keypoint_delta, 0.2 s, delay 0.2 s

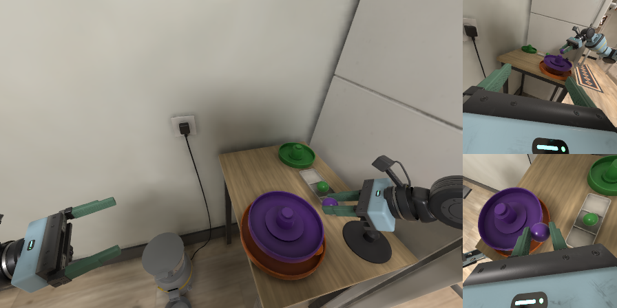R 253 386 267, -57 68 45, 62 -1 79, 36. L -243 338 183, 86 7 50, 50 1 -86, 110. Base. Camera 499, 0 64 77, 100 0 0

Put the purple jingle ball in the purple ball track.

R465496474491499461463499465 L500500500 B500500500
